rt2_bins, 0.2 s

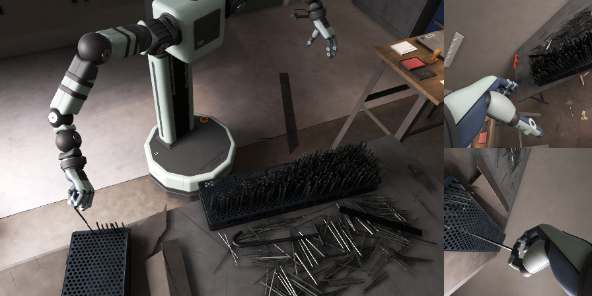R 355 -767 265, 25 -74 -63, 96 26 8, 0, tips 15 32 91, 16 44 92, 6 37 57, -8 35 51. L 504 220 409, 0 0 -100, -100 0 0, 81, tips 13 10 103, 18 -89 104, 3 -89 105, -11 -90 102. Base. Camera 987 -880 1161, -42 49 -76, 73 68 4

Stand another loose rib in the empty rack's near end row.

0 122 114 128 127 128 128 255 128 128 128 128 128 128 128 128 128 128 128 128 128 128 128 128 128 128 0 128 128 128 128 128 128 128 128 128 128 128 128 128 128 128
